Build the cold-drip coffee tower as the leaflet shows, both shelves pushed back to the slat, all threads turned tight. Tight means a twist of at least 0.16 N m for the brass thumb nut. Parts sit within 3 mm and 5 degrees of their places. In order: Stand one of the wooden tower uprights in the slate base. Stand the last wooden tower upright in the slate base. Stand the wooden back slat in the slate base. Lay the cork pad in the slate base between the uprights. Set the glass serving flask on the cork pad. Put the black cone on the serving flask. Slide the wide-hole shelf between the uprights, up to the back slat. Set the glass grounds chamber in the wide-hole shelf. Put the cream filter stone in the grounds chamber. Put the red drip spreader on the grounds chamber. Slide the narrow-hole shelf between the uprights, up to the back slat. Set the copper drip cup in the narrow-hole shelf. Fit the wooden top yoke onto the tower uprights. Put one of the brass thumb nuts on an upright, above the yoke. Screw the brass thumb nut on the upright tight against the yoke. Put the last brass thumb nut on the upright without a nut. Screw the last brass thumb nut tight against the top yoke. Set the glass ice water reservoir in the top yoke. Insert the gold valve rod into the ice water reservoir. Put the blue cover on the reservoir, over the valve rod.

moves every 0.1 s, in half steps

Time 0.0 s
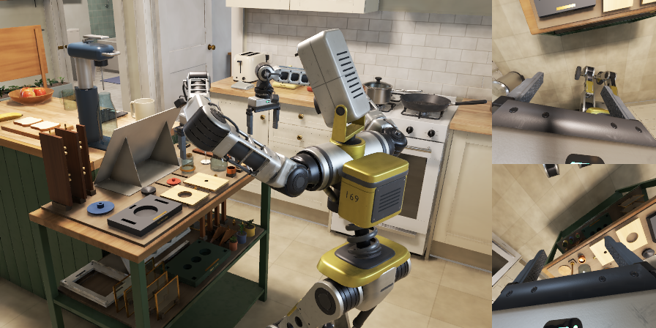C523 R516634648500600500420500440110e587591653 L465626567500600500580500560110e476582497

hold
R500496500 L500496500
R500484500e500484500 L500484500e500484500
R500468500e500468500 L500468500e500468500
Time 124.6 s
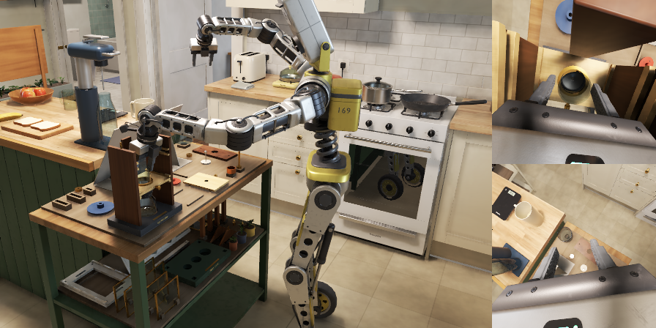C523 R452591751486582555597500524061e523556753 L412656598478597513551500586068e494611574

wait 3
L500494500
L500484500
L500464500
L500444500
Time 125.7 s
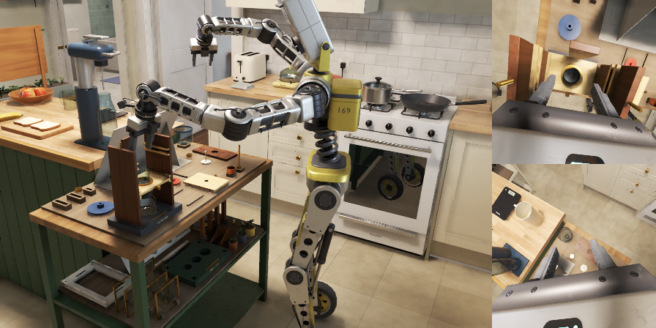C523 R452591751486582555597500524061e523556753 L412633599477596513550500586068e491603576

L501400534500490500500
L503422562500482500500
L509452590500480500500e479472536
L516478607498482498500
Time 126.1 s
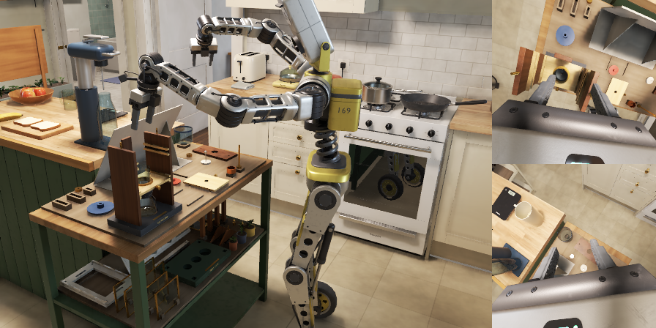C523 R452591751486582555597500524061e523556753 L413617608476596512542500591068e487595583

L525508614498492498500
L533530612500504498495
L539546609500514498500
L543552609500520498496
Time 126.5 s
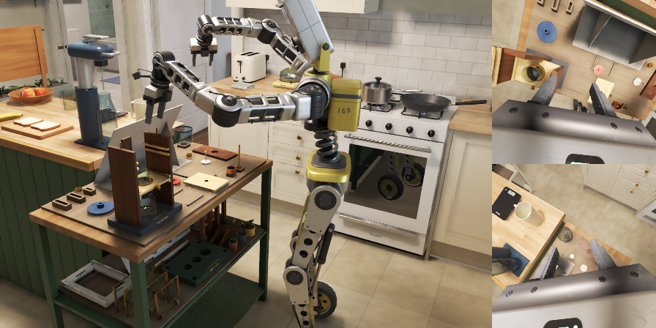C523 R452591751486582555597500524061e523556753 L420621634477597510541501591063e484598590

L545556611499522496500
L547558608499522496497e489524536
L547558608500524498500
L547556608500524498496
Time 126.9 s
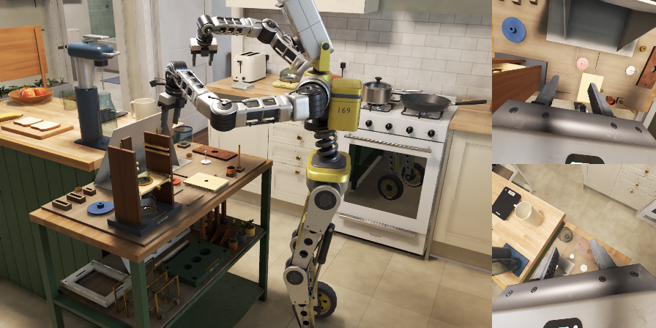C523 R452591751486582555597500524061e523555753 L428631655480597512553501585056e482604598

L545556609499522496500
L545556609500520498496
L545556609500522498500
L545554609500522498496
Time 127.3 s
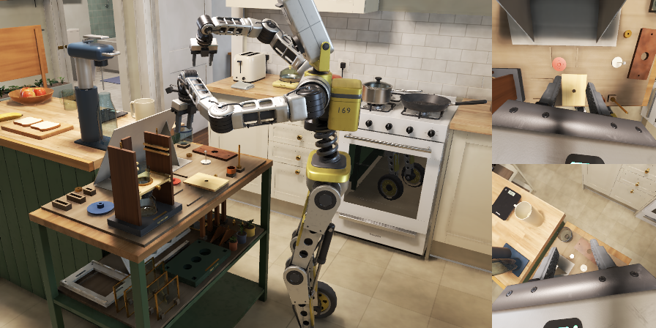C523 R452592751486582555597500524061e523555753 L439645681485598514568500573048e480610612

L545556609498522498500
L545556609498522498496
L544556607498522498500e515514585
L544554605500522498496e519510588
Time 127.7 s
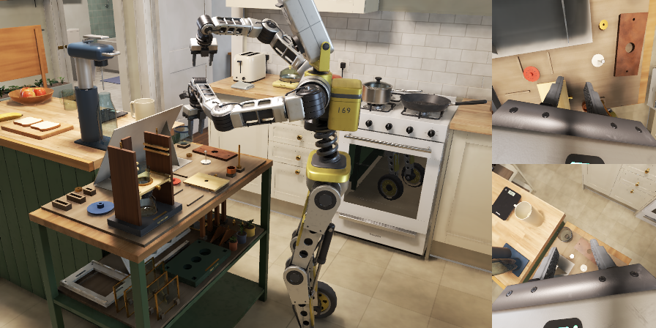C523 R452591751486582555597500524061e523555753 L448657704489598515579500561040e482614630

L541556597500520500500
L535558584500516500500
L525556559500512500500
L513548534500508500500
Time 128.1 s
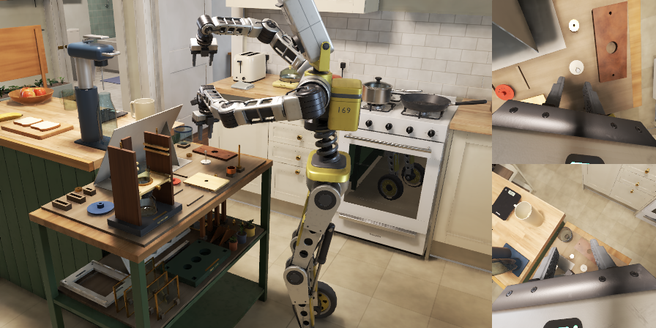C523 R452592751486582555597500524061e523555753 L456669722491598515586500551036e487618647

L506536515
L501522504
L500510500
hold
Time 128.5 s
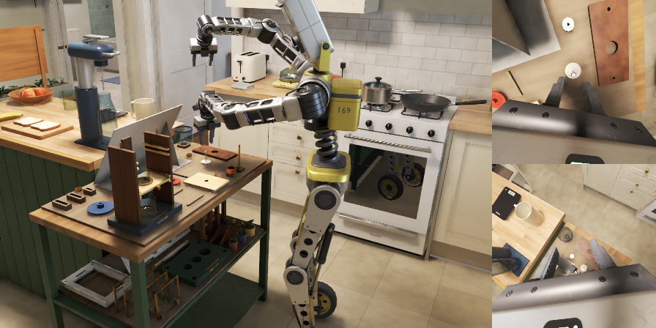C523 R452591751486582555597500524061e523555753 L457674724492598515587500550036e489620649

hold
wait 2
L498506500
L496516503
L497530505
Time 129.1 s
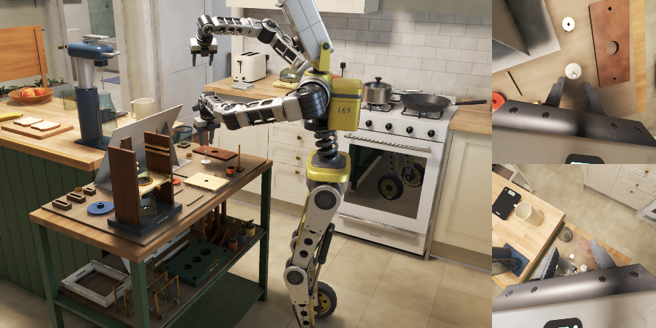C523 R452591751486582555597500524061e523555753 L456676724492598515587500550036e490620649

L497538507
L497542507
L497540507
L497528505
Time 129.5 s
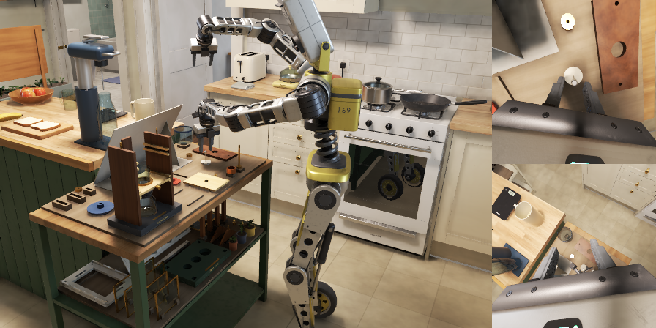C523 R452591751486582555597500524061e523555753 L455684725492598515587500550036e493623653

L498514502
hold
hold
L500500500
L500500500498500500500
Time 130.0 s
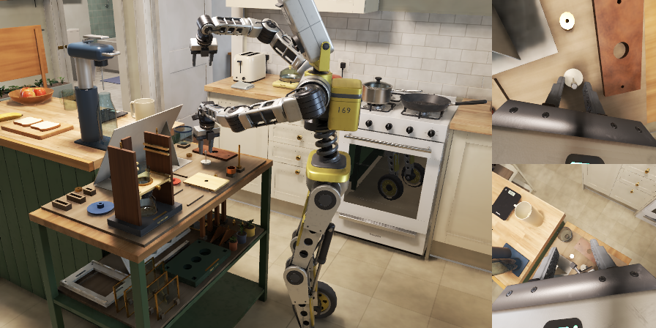C523 R452591751486582555597500524061e523555753 L455686726492598515587500550036e493624654

hold
hold
L500500500500500500464
hold
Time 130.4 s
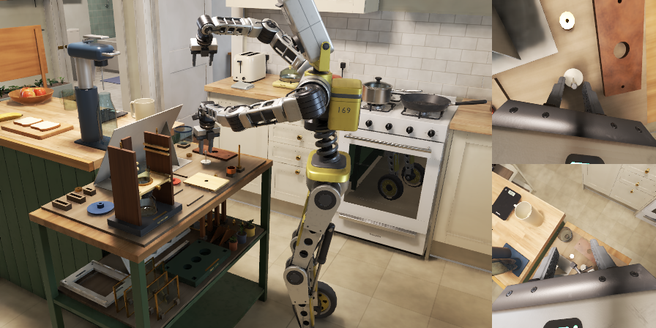C523 R452591751486582555597500524061e523555753 L455686726491599515587500550019e494623654

hold
hold
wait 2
L500494500
L499484496
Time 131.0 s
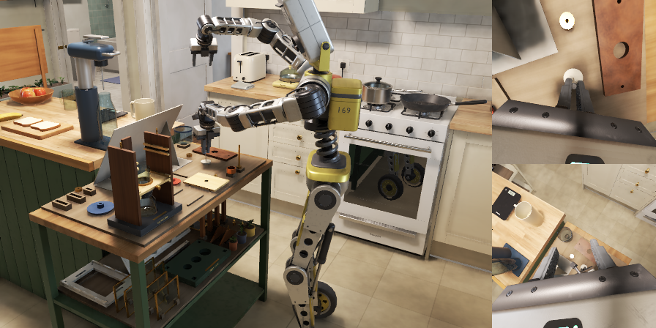C523 R452592751486582555597500524061e523555753 L455685726491599515587500550011e494623654

L497470478500496500500
L498458458500492500500e464490439
L495450426500488500500
L495448400500486498500
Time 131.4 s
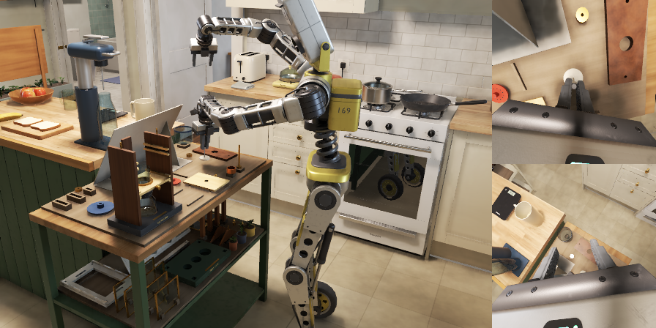C523 R452592751486582555597500524061e523556753 L455678717490598514584501554011e487622642

L495448384500482498500
L494450378500480498500
L493450376500480500500
L495450373500482500500
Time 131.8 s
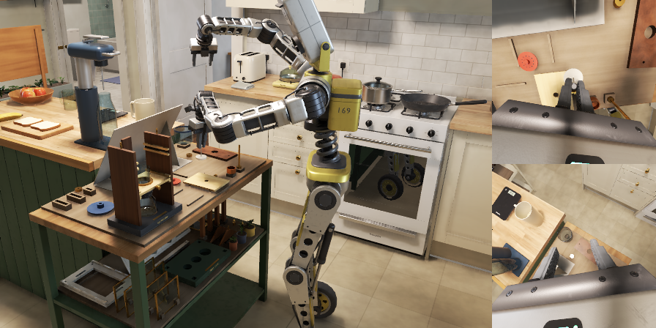C523 R452592751486582555597500524061e523556753 L453665689487598513575501566011e482621616

L495450373500482498500e507480386
L493450374500480498500e514474393
L491448374500480498500
L493450374498480498500
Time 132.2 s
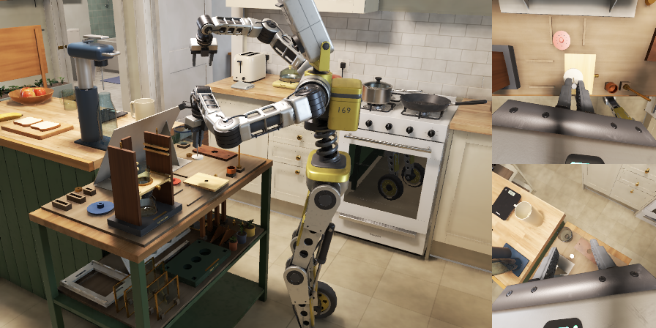C523 R452591751486582555597500524061e523555753 L452655662486598512565500576011e485617593

L493450374498480498500
L493448376500480500500
L493448376500480500500
L493450374500480500500
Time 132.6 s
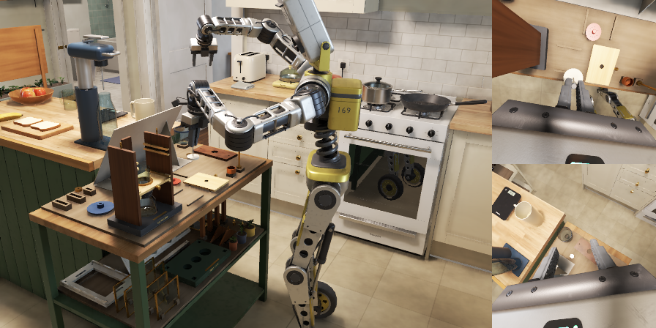C523 R452592751486582555597500524061e523555753 L451644635485598510553500585011e494612574

L491450374500480498500
L487450376500480498500
L478452378500480500500
L466456380498480500500
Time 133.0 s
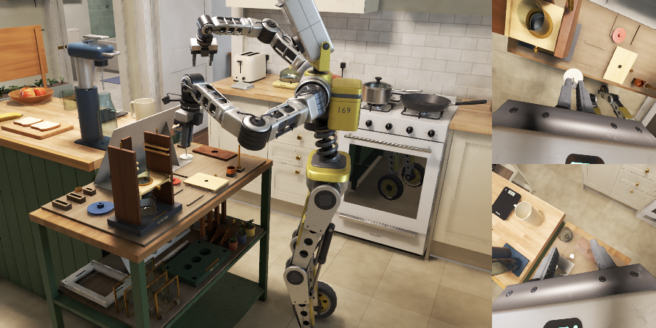C523 R452591751486582555597500524061e523555753 L447634609484598508540499592011e505606561

L456460383498480500500e523474478
L449464392498482500500
L443472418500484502500
L438482449500488500500
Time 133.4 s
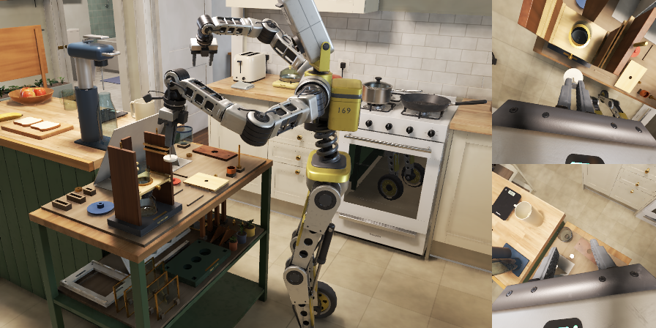C523 R452591751486582555597500524061e523555753 L437627589483598506528499596011e507602559

L430496490498492500500
L423506524
L421514542
L424516546
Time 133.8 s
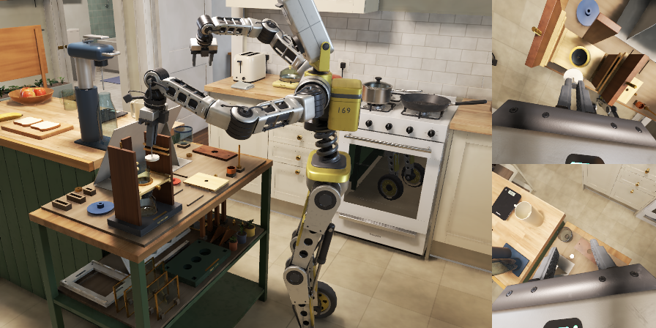C523 R452591751486582555597500524061e523555753 L421628593484599505526499597011e496601570

L437522540
L452526531
L473528520
L487524510
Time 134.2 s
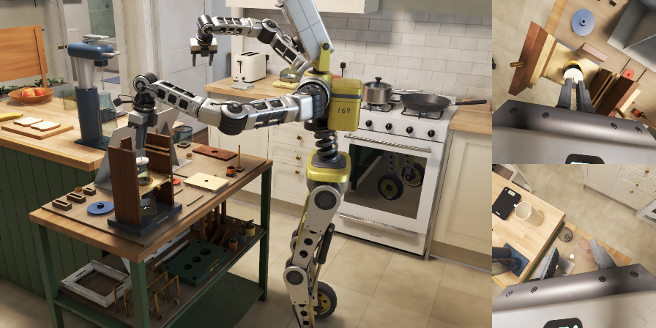C523 R452592751486582555597500524061e523555753 L413632598483598505526500597011e489601580

L496518503
L498510502
hold
hold
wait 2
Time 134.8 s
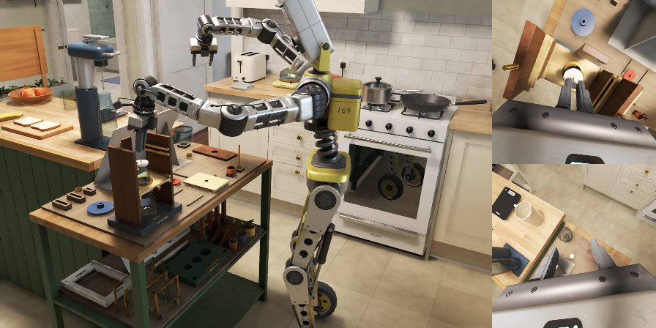C523 R452591751486582555597500524061e523555753 L412635598483598505526500597011e489602580

hold
L500502500
L502506500
L502510500
L502512500
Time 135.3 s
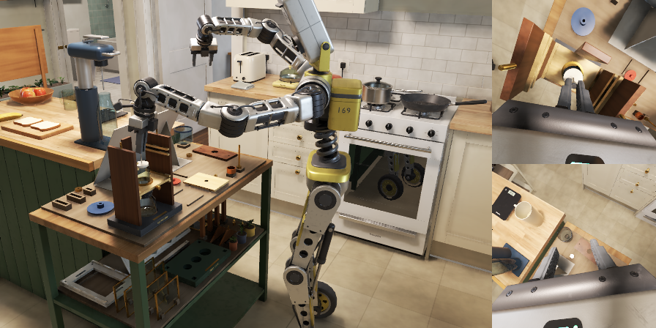C523 R452591751486582555597500524061e523555753 L413636598483598505526500596011e489603580

L500512500
L500512500
L500512500
L500508498
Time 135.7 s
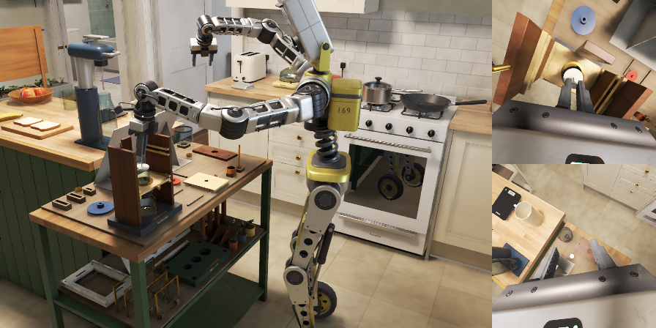C523 R452591751486582555597500524061e523555753 L413639598483598505526500597011e489604579

hold
hold
L500502500
L500508500
L500518500
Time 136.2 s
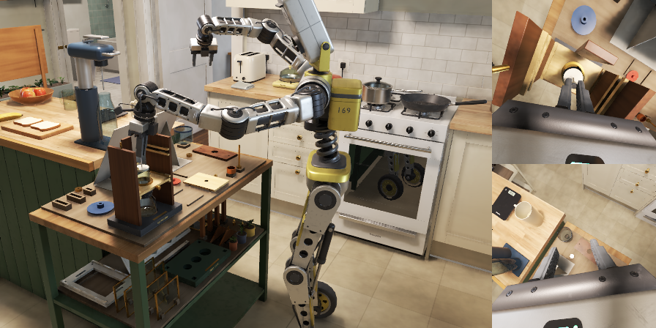C523 R452591751486582555597500524061e523555753 L412639598483598505526500597011e490605579

L500532500
L500542500
L500546502
L500546502
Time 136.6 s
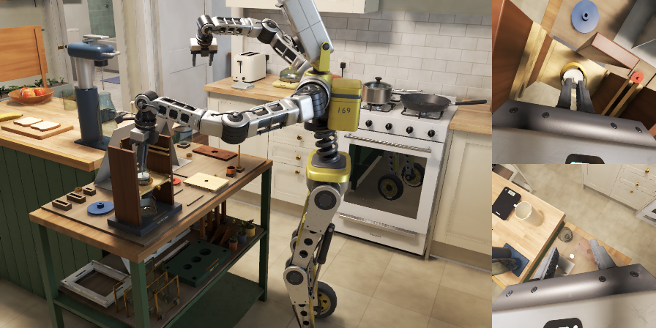C523 R452591751486582555597500524061e523555753 L412648598483598505526500597011e490608578

L500540500e505510495
L500530498
L500516500
L502508500
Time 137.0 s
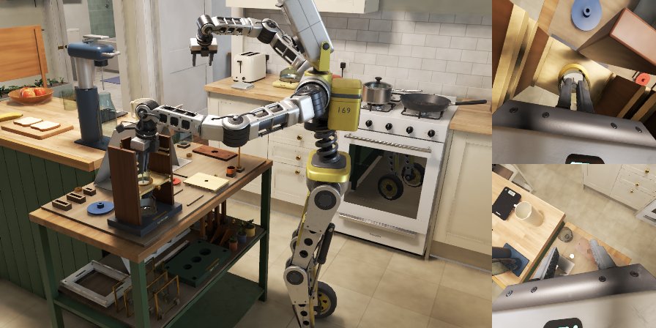C523 R452591751486582555597500524061e523555753 L413654598483598505526500596011e491610578

L500502500
hold
hold
L500500500500500500510
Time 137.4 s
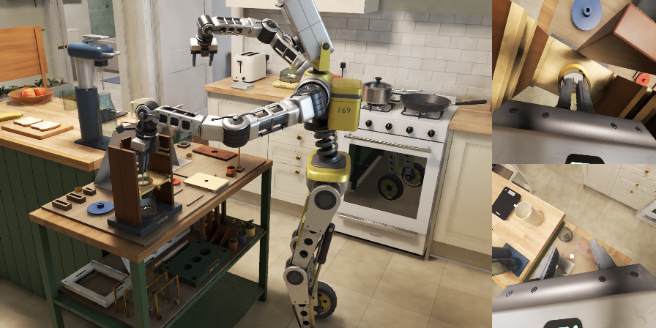C523 R452591751486582555597500524061e523555753 L413655598483598505526500597011e491610578

L500500500500500500507
hold
hold
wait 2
L500494500
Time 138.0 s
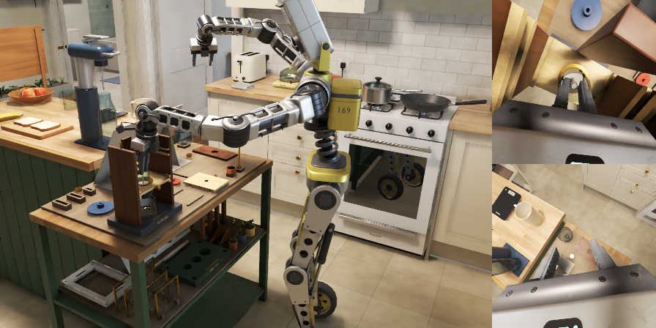C523 R452591751486582555597500524061e523555753 L413655598483598505526500597018e491610578

L500484500
L500464500
L500444500
L500418502
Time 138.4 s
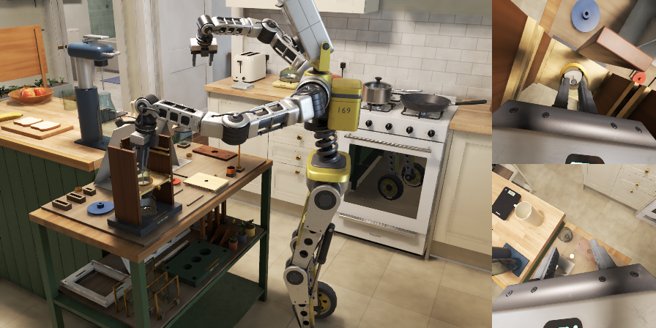C523 R452591751486582555597500524061e523555753 L413648598483598505526500597018e491608578

L500400502
L501392508
L503398520
L505420546
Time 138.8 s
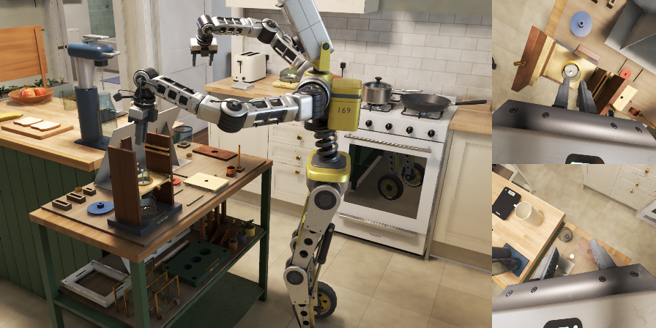C523 R452591751486582555597500524061e523555753 L413626600483598505526500596018e488598582

L509448571500500502500
L513478599500502502500e488494528
L518498617500502502503e488502530
L519508625500502502500
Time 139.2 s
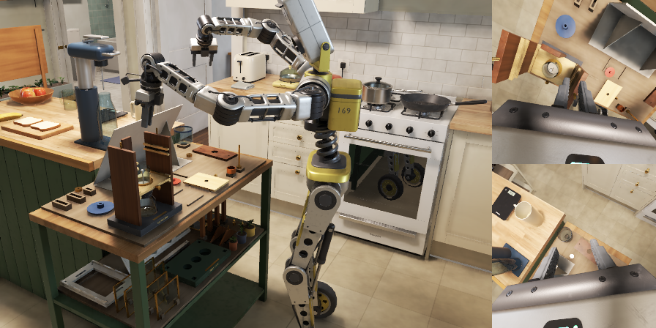C523 R452592751486582555597500524061e523556753 L415619616482598505527500596018e485596588

L516512623502504502500
L517530611502512502503
L518552594503520504506
L520578576503530504500
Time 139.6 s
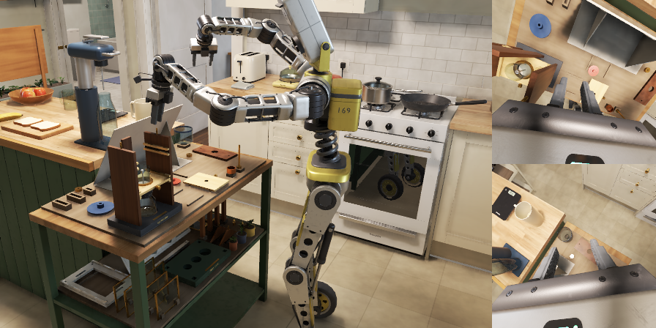C523 R452591751486582555597500524061e523556753 L419626643480598507535500594027e482600597

L519598562503540504504
L519612556502546502500
L520616552502546502504e507554503
L520616552502546502500e509550505
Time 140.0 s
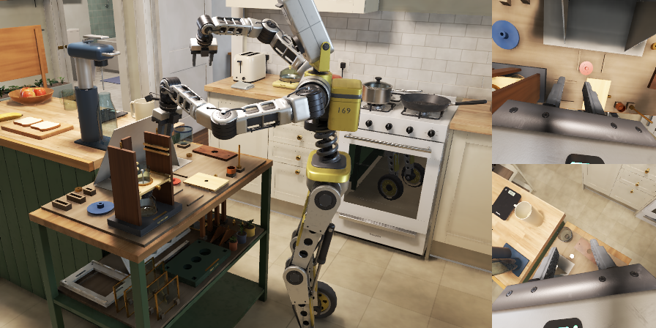C523 R452591751486582555597500524061e523556753 L423648655482597514562500579035e483612598

L522614549503546504503
L519610546502544502500
L516604538502536502500
L510586529502524502500
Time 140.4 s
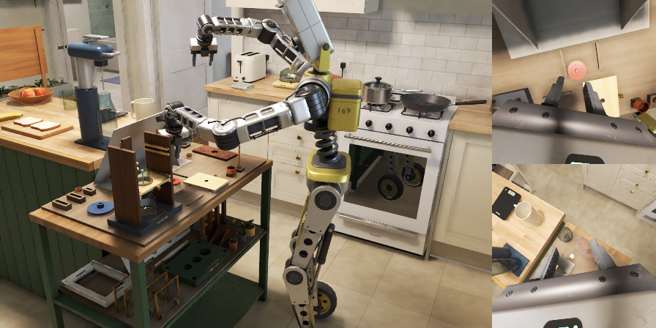C523 R452591751486582555597500524061e523556753 L427672665486597521583500556038e484623601

L509568517502514502500
L503544508500508500500
L500526500500502500500
hold
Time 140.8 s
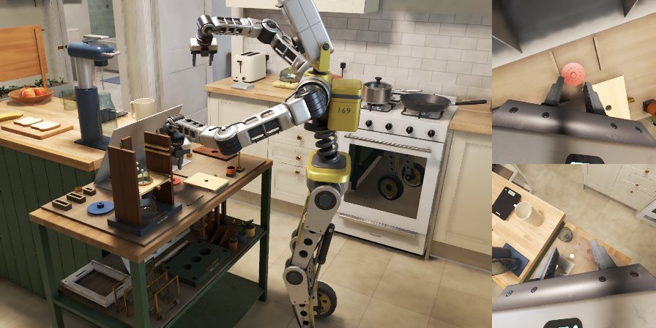C523 R452591751486582555597500524061e523556753 L428683667487597522587500549038e486627604

hold
L500498500
hold
L500500500
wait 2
L500506502
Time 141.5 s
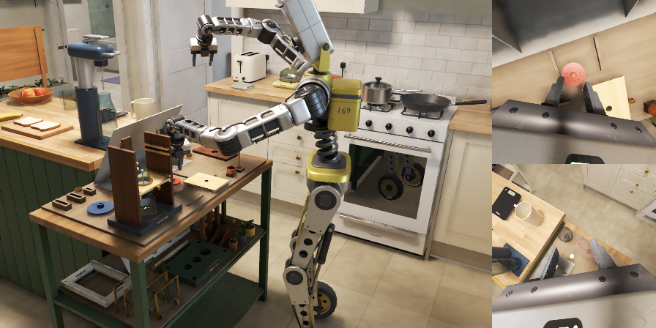C523 R452591751486582555597500524061e523556753 L428683667487597523587500550038e486627604

L498514502
L497530507
L495540509
L495542509
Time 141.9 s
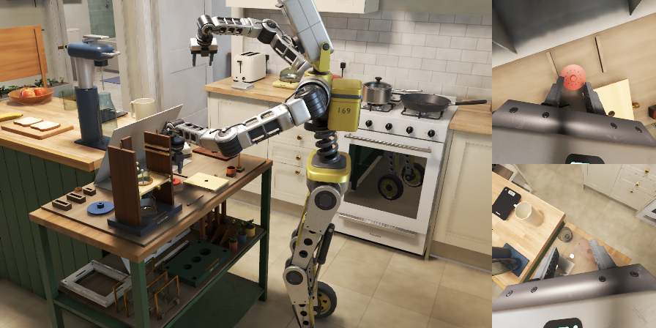C523 R452591751486582555597500524061e523556753 L428687668487597523587500550038e486630606

L495538509
L495526505
L499514504
L498506500
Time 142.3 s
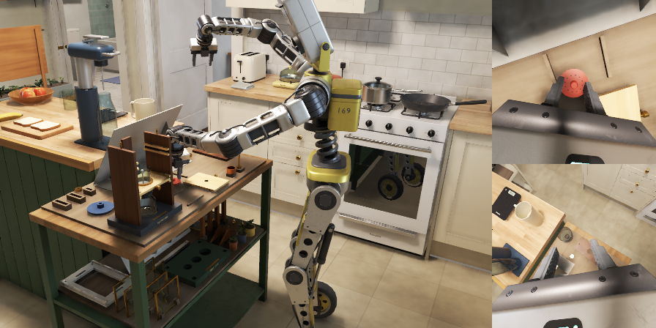C523 R452591751486582555597500524061e523556753 L427694670487597523587500550038e487632609

L500502500
hold
hold
L500500500500500500462
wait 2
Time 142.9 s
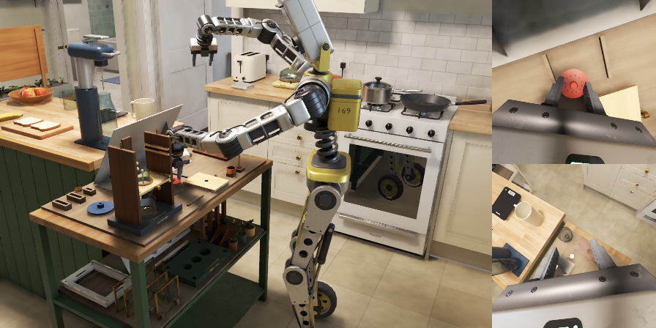C523 R452591751486582555597500524061e523556753 L427694670487597523587500550038e487632610

hold
hold
hold
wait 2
L500492500
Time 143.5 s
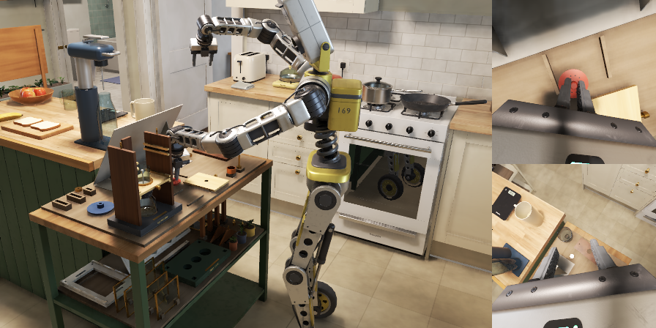C523 R452591751486582555597500524061e523556753 L427694670487597523587500550013e487632610

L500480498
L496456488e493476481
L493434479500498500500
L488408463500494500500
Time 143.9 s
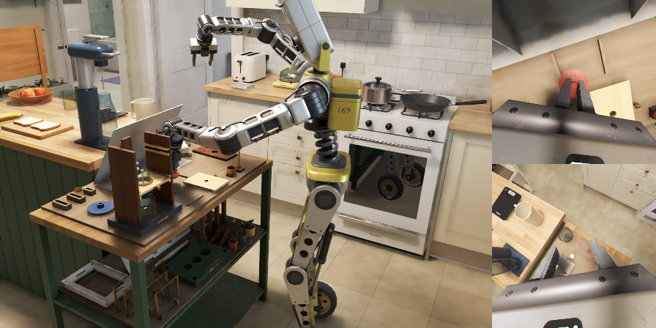C523 R452591751486582555597500524061e523555753 L426684667487597522586500551013e486627606

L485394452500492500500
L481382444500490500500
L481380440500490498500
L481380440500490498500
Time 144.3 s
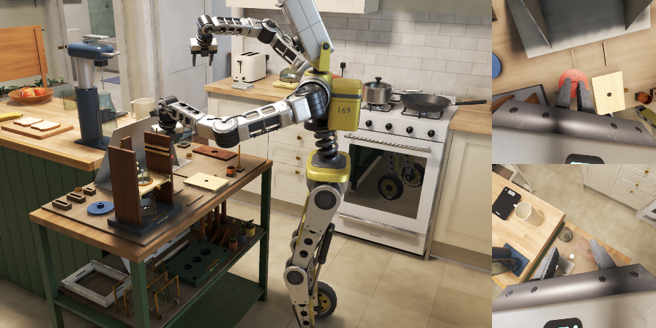C523 R452592751486582555597500524061e523555753 L422662656485597522583500556013e484618597

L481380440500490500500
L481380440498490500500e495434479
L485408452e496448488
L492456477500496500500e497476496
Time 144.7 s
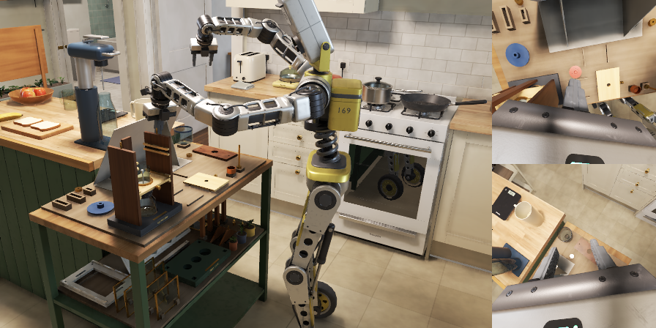C523 R452591751486582555597500524061e523556753 L419638644484597520579501561000e483606593

hold
hold
hold
L507512503500490500500
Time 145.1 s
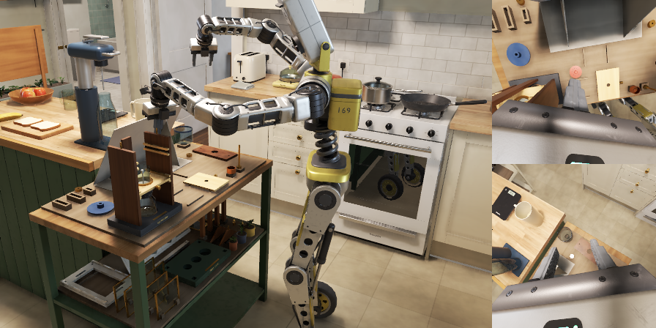C523 R452591751486582555597500524061e523555753 L418637644484597520578500562000e483606593

L515526508500480500500
L526552512500464500500
L535576517500452500500
L530600514500456500500
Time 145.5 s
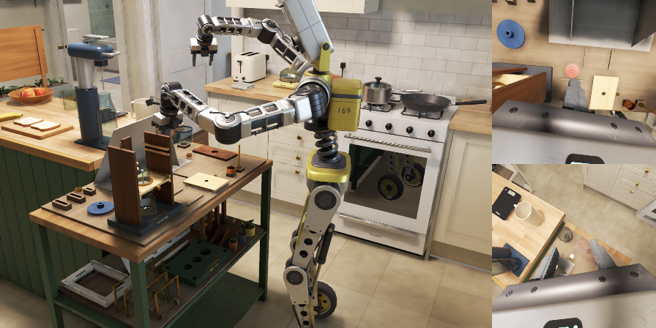C523 R452591751486582555597500524061e523555753 L424650647478597515558501582000e486612589

L519612507500468500517
L506616499502484498500
L495612497502496500538
L493594493500502500500e509530505
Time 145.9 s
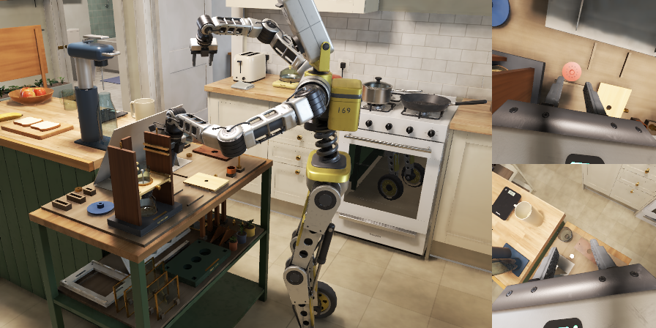C523 R452591751486582555597500524061e523555753 L425671647477597513549500587038e489623589

L495572495
L498544498
L500528500
hold
